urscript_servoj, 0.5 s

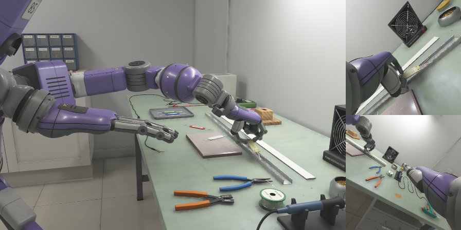R joints 113 33 -48 99 -114 66 -167, 650 -33 909, 27 25 -93, 68 63 37, 28, tips 55 104 74, 26 140 101, 5 153 102, -18 144 97. L joints -37 126 72 69 54 -65 61, 704 485 799, 5 23 -97, -78 -60 -18, 7, tips 18 -31 107, 18 -61 108, 6 -45 63, -10 -42 56. Torso joints 190. Camera 964 -346 1111, -53 81 -25, 84 55 -1
servoj([1.9803, 0.5825, -0.8329, 1.7270, -1.9923, 1.1574, -2.9148]) # right
rq_move(181) # right
set_thumb([0.055, 0.104, 0.074]) # right
set_index([0.026, 0.140, 0.101]) # right
set_middle([0.005, 0.153, 0.102]) # right
set_ring([-0.018, 0.144, 0.097]) # right
servoj([-0.6502, 2.2059, 1.2565, 1.1963, 0.9460, -1.1373, 1.0725]) # left
rq_move(237) # left
set_thumb([0.018, -0.031, 0.107]) # left
set_index([0.018, -0.061, 0.108]) # left
set_middle([0.006, -0.045, 0.063]) # left
set_ring([-0.010, -0.042, 0.056]) # left
set_torso([0.190])

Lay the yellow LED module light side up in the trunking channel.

servoj([1.9803, 0.5823, -0.8325, 1.7261, -1.9910, 1.1573, -2.9157]) # right
set_index([0.026, 0.143, 0.098]) # right
servoj([-0.6799, 2.3107, 1.2672, 0.9782, 1.0421, -1.1343, 0.9815]) # left
rq_move(255) # left
set_thumb([0.018, -0.037, 0.103]) # left
set_index([0.020, -0.054, 0.104]) # left
